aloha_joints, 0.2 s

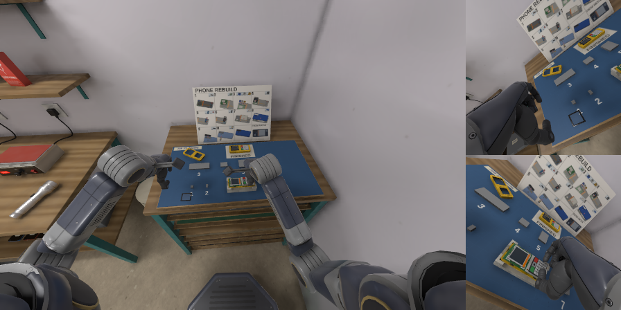R joints 1 23 -27 106 -4 -92 23, 490 -73 66, 0 0 -100, 100 6 0, 6, tips 17 31 106, 18 62 107, 6 44 74, -10 40 66, -21 39 59. L joints 60 53 -71 124 35 -98 43, 445 222 145, 1 0 -100, -100 -9 -1, 25, tips 17 -19 107, 17 -74 108, 6 -44 75, -10 -41 66, -22 -39 60. Torso joints 565. Base. Camera 113 0 607, 69 -2 -72, -2 -100 0
[1.050, 0.931, -1.241, 2.159, 0.608, -1.712, 0.757, 0.26, 0.017, -0.019, 0.107, 0.017, -0.074, 0.108, 0.006, -0.044, 0.075, -0.010, -0.041, 0.066, -0.022, -0.039, 0.060, 0.020, 0.401, -0.473, 1.848, -0.067, -1.609, 0.397, 0.07, 0.017, 0.031, 0.106, 0.018, 0.062, 0.107, 0.006, 0.044, 0.074, -0.010, 0.040, 0.066, -0.021, 0.039, 0.059, 0.565, 0.000, 0.000, 0.000]

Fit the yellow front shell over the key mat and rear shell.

[1.068, 0.932, -1.234, 2.171, 0.638, -1.714, 0.730, 0.26, 0.017, -0.019, 0.107, 0.017, -0.074, 0.108, 0.006, -0.044, 0.075, -0.010, -0.041, 0.066, -0.021, -0.040, 0.059, 0.024, 0.387, -0.475, 1.844, -0.070, -1.590, 0.396, 0.07, 0.017, 0.031, 0.106, 0.018, 0.062, 0.107, 0.006, 0.044, 0.074, -0.010, 0.040, 0.067, -0.021, 0.039, 0.059, 0.565, 0.000, 0.000, 0.000]
